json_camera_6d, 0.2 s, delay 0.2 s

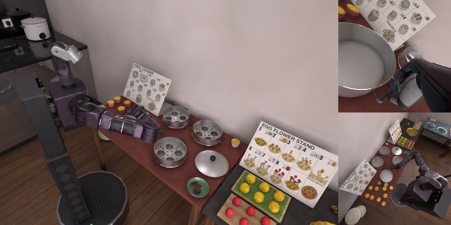R -159 79 1408, -4 79 61, 44 -53 73, 0, tips 15 33 91, 16 43 92, 5 37 62, -8 34 55, -18 33 50. Base. Camera 1044, 4 -79 -61
{"arm": {"position": [-0.159, 0.079, 1.408], "rotation": [-0.899, -0.295, 0.324, 0.436, -0.532, 0.726], "gripper": 0.000, "thumb": [0.015, 0.033, 0.091], "index": [0.016, 0.043, 0.092], "middle": [0.005, 0.037, 0.062], "ring": [-0.008, 0.034, 0.055], "little": [-0.018, 0.033, 0.050]}, "base": [0.000, 0.000, 0.000]}

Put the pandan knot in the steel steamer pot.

{"arm": {"position": [-0.145, 0.074, 1.410], "rotation": [-0.836, -0.363, 0.412, 0.547, -0.489, 0.679], "gripper": 0.028, "thumb": [0.012, 0.011, 0.092], "index": [0.012, 0.068, 0.091], "middle": [0.005, 0.037, 0.063], "ring": [-0.008, 0.034, 0.056], "little": [-0.017, 0.033, 0.050]}, "base": [0.000, 0.000, 0.000]}
